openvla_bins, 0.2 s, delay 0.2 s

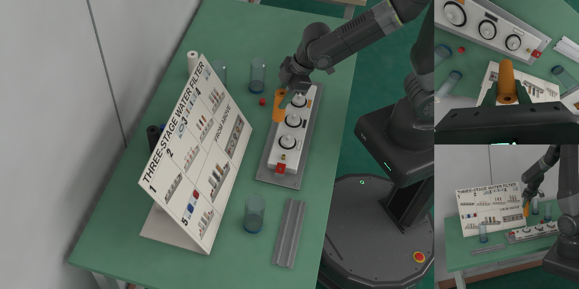R 188 -133 1403, -35 64 69, 22 77 -60, 37. Base. Camera 1248, -1 -61 -79

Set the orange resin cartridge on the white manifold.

151 98 152 129 129 130 2 128 128 128
